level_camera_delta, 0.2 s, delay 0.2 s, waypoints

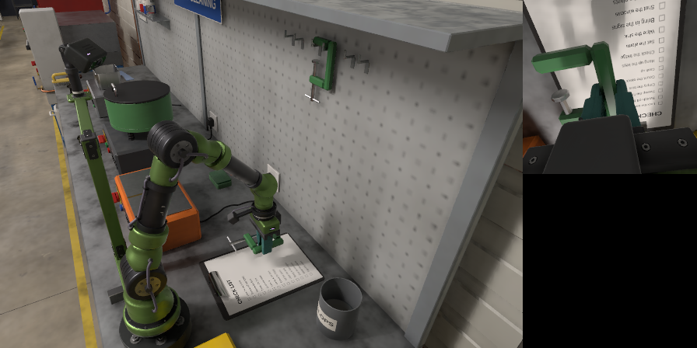R 16 738 758, 3 100 1, 45 0 -89, 18. Camera 826, 0 54 84, 100 -1 0

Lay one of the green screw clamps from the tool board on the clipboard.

R501523500499500503483
